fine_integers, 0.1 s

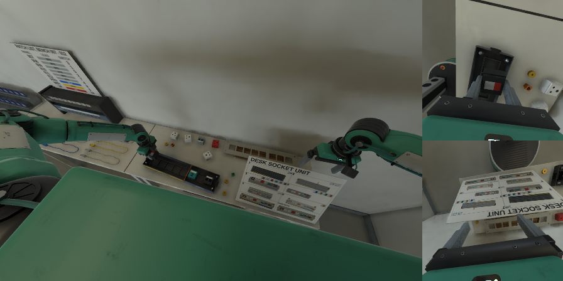R 448 -331 344, -1 0 -100, 0 100 0, 110. L 447 465 103, 0 0 -100, 100 -3 0, 47. Base. Head 14 55. Camera 123 19 856, 55 14 -82, 24 -97 0
44840,-33111,34388,14,-31361,3,11000,44727,46550,10283,22481,21916,27,4688,0,0,0,2458,9616

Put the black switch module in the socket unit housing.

44905,-33165,34328,16,-31355,5,11000,44169,47393,8911,23424,20954,32,3717,-2,16,2,2454,9614
